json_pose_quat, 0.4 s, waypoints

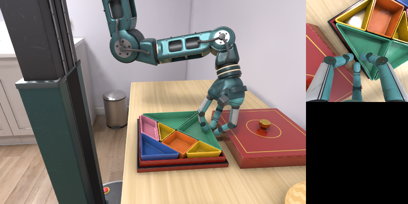R 356 -147 906, -22 0 -98, -48 87 11, 18, tips 0 -19 152, 15 9 152, -14 8 152. Base. Camera 146 -612 1239, 7 89 -46, 100 -8 -1
{"arm": {"position": [0.356, -0.147, 0.906], "rotation": [0.105, 0.253, -0.961, -0.028], "gripper": 0.018, "thumb": [0.000, -0.019, 0.152], "index": [0.015, 0.009, 0.152], "middle": [-0.014, 0.008, 0.152]}, "base": [0.000, 0.000, 0.000]}

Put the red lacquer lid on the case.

{"arm": {"position": [0.356, -0.147, 0.923], "rotation": [0.105, 0.253, -0.961, -0.027], "gripper": 0.016, "thumb": [0.000, -0.017, 0.152], "index": [0.015, 0.008, 0.152]}}
